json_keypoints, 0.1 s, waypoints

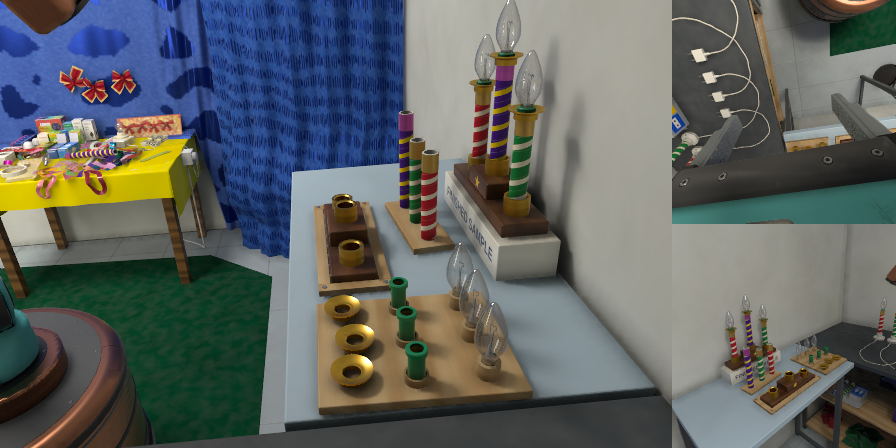R 411 -434 322, 0 0 -100, -2 100 0, 110. Camera 739 -896 430, 5 89 -45, 99 -9 -6
{"arm": {"points": [411.4, -434.3, 441.8, 412.6, -499.1, 321.6, 409.6, -369.2, 321.9]}}

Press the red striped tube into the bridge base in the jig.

{"arm": {"points": [502.7, -384.5, 419.8, 520.9, -446.8, 299.8, 485.0, -321.9, 299.9]}}
